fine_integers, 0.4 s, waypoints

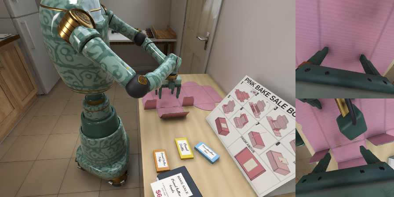R 461 -148 86, 0 1 -100, 100 -1 0, 91. L 468 4 15, 0 0 -100, -100 1 0, 100. Base. Camera 258 -898 603, 9 82 -57, 100 -9 1
46091,-14763,8630,-22240,-22087,-119,9149,46769,367,1490,22142,-22259,35,10019,0,0,0

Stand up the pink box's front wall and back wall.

45141,-14843,10692,-22129,-22268,-98,9149,46688,447,747,22112,-22255,37,10030,15,-2,-1
